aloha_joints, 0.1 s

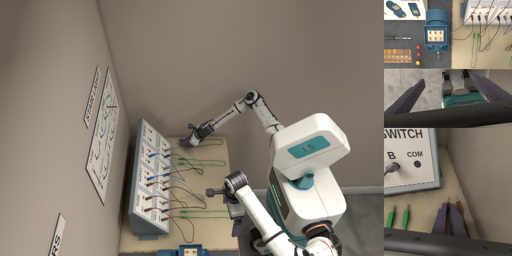R joints 87 87 -124 91 37 -27 75, 466 -629 818, 56 -31 -77, -48 -88 0, 10. L joints 138 23 -100 93 -45 99 -111, 365 74 1229, 0 0 -100, 0 -100 0, 128. Torso joints 388. Base. Camera 580 608 2427, -9 -64 -76, -99 17 -2
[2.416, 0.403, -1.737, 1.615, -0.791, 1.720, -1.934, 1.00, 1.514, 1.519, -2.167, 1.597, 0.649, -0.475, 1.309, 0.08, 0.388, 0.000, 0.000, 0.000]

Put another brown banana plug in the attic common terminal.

[2.416, 0.404, -1.737, 1.616, -0.791, 1.719, -1.934, 1.00, 1.522, 1.530, -2.161, 1.607, 0.668, -0.484, 1.282, 0.00, 0.388, 0.000, 0.000, 0.000]
